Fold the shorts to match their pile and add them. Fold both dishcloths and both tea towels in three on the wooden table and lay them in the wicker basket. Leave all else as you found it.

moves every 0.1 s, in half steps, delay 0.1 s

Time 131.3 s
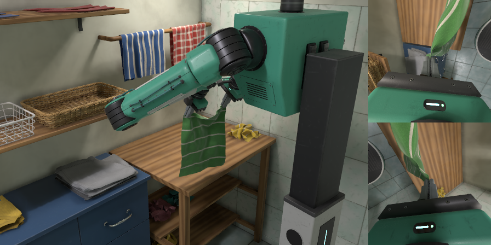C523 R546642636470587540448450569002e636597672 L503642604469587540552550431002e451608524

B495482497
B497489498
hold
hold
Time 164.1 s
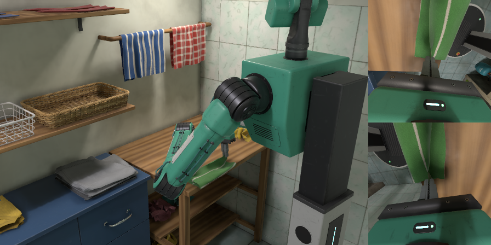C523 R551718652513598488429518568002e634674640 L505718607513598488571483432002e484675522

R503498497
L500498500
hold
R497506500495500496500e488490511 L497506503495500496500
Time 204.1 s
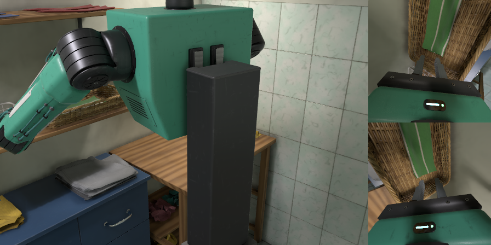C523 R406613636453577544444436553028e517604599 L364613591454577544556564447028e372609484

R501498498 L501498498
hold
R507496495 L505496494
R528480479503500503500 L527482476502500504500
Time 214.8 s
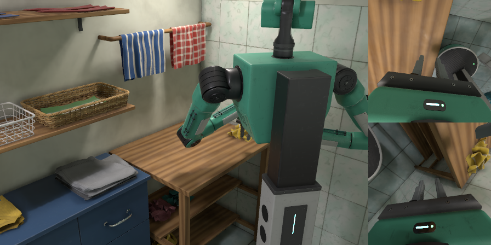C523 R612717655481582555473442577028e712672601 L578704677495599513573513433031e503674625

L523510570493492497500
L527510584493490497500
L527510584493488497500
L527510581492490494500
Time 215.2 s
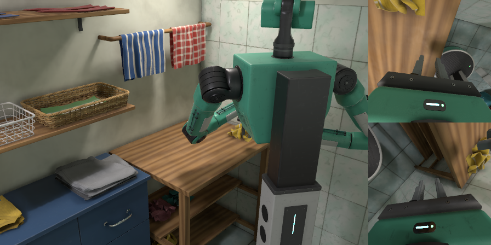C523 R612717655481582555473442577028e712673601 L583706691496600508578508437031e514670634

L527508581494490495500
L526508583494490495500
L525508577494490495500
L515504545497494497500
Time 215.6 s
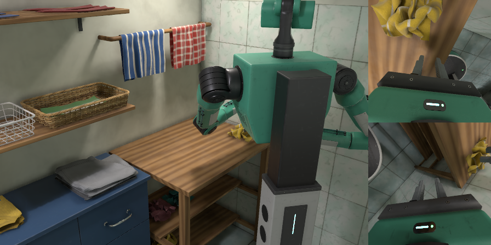C523 R612717655481582555473442577028e712673601 L589709710499600501582501443031e528661643

L504500514
hold
hold
L506524499502498501497
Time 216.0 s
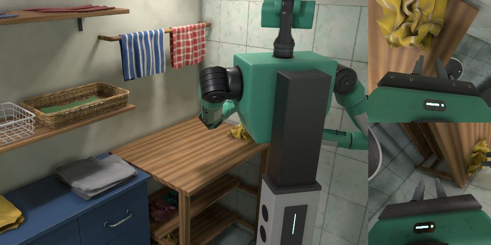C523 R612717654481582555473442577028e712673601 L590709714500600500583500445031e529660644

L516548503503496503500
L516552500503496503500
L510540500503496503500
L503532500503496503500
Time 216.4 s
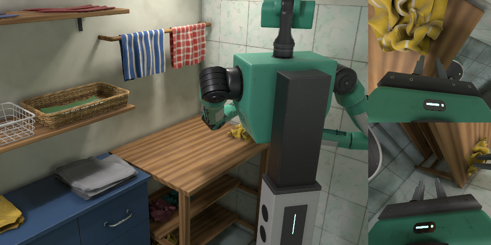C523 R612717655481582555473442577028e712673601 L593719714498600501585502447028e534661643

L497524497
L496518499
L494512501
L493508502
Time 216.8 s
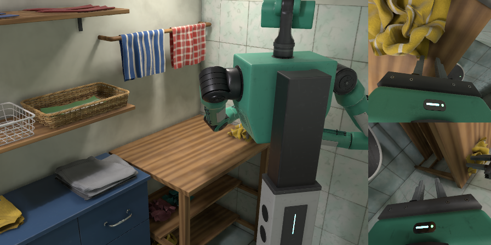C523 R612717655481582555473442577028e712673601 L593724715497600502585504448028e536661642

L489504504
L485500506
L482498506
L486498504
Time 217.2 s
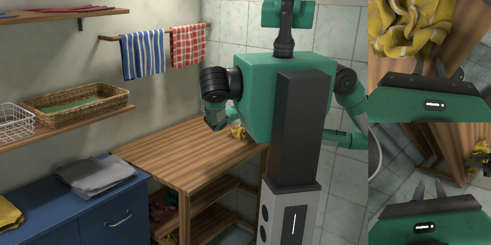C523 R612717655481582555473442577028e712673601 L591725716497600502585504448028e534661642

hold
hold
hold
L500500497
L500502497
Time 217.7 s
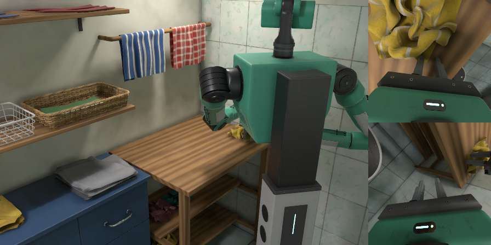C523 R612717655481582555473442577028e712673601 L590725717497600502585504448028e534661642

L497504497
L497504497
L498504499
L500504497
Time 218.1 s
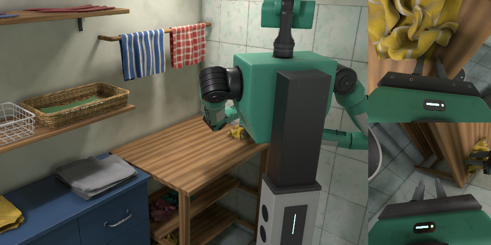C523 R612717655481582555473442577028e712673601 L589727717497600502585504448028e535661642

L500504497
L498504499
hold
hold
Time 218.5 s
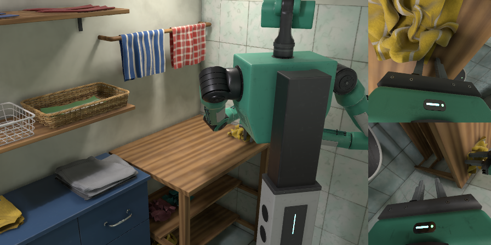C523 R612717654481582555473442577028e712673601 L589727717497600503585504448028e535661642

hold
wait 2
L498504496502500501500
hold
L497502497500500503500
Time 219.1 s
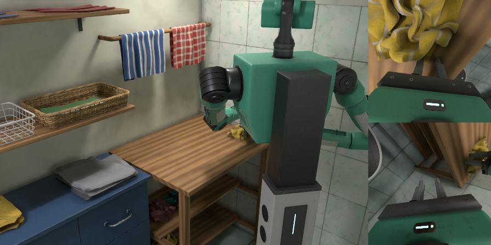C523 R612717655481582555473442577028e712673601 L589727717496600504585505448028e535661642

hold
L497504497
hold
hold
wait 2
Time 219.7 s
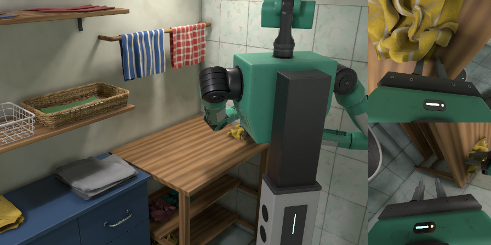C523 R612717655481582555473442577028e712673601 L589727717495600503585506448028e535661642

L497504497502500501494
hold
hold
hold
L496504499500500500494
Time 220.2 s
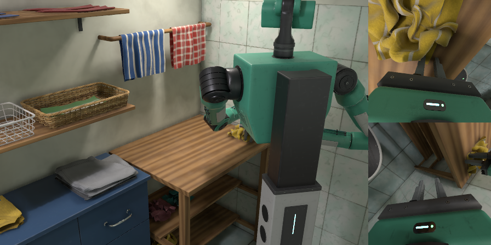C523 R612717654481582555473442577028e712673601 L590727717495600504585506448023e535661642

hold
hold
hold
L497502497500500500495
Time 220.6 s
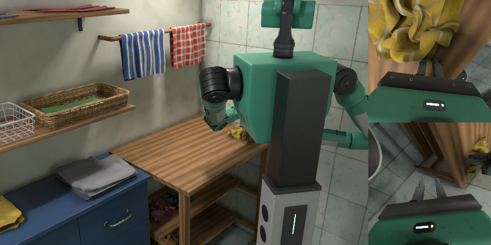C523 R612717655481582555473442577028e712673601 L589727717494600504585507448016e535661642

hold
L500504497
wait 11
L498502496
hold
L500504497
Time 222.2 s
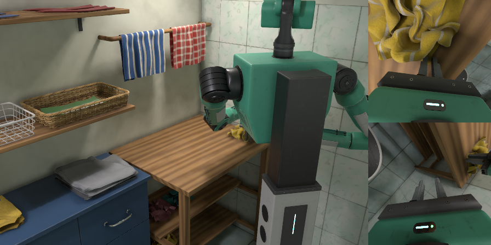C523 R612717655481582555473442577028e712673601 L589727717494600504585507448012e535661642

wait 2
L500504497498500499497
L498504496498500499509
hold
L500504497498500499490
hold
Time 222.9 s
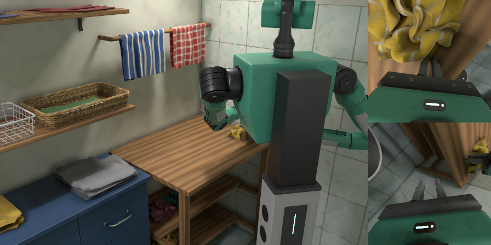C523 R612717655481582555473442577028e712673601 L589727717494600504585507448007e535661642

L498504496498500499505
hold
L498504496
hold
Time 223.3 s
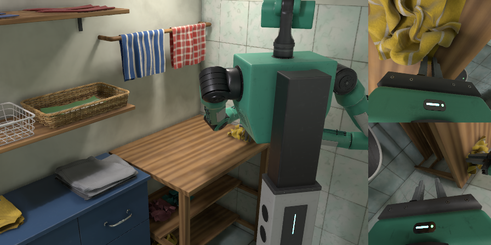C523 R612717655481582555473442577028e712673601 L589727717495600503585506448012e535661642

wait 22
L500502497500500500496
hold
L498504496
hold
L498504496500500500495
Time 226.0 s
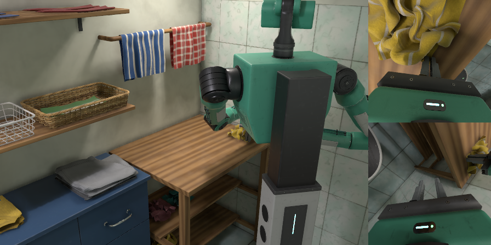C523 R612717655481582555473442577028e712673601 L589727717494600503585506448005e535661642

hold
hold
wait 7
L500504497498500496500
L501502496493500489500
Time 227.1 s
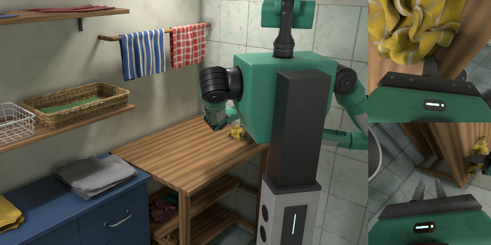C523 R612717655481582555473442577028e712673601 L589727717495600503585506448000e535661642

L503502490494500488500
L505502484
L508502478
L509502476
